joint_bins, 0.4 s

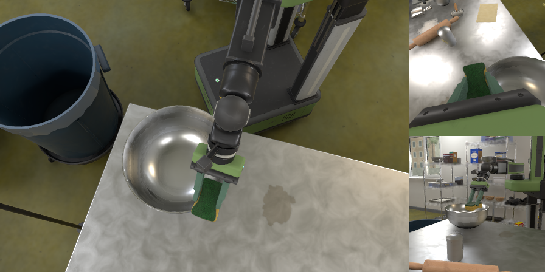R joints -56 134 -4 -56 7, 512 652 180, 36 44 -82, 76 -65 -1, 47. Torso joints 791. Camera 559 791 1053, -10 -32 -94, -94 34 -1

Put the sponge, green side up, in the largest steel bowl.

151 104 137 129 111 103 128
